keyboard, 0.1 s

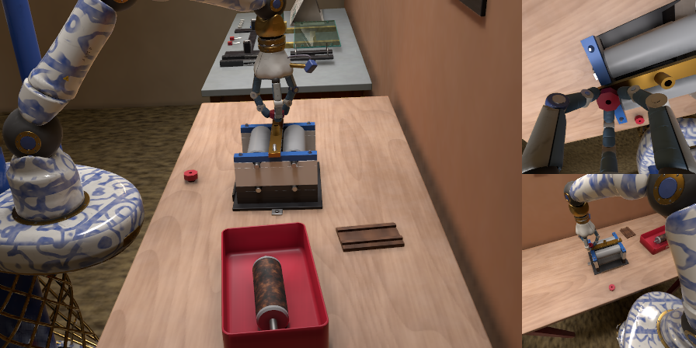R 6 477 1279, 1 100 2, -81 2 -59, 29, tips 0 -23 146, 20 11 146, -18 10 147. Base. Camera 627, -3 44 90, 100 6 0

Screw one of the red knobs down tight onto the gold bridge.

> r1 q3 z2
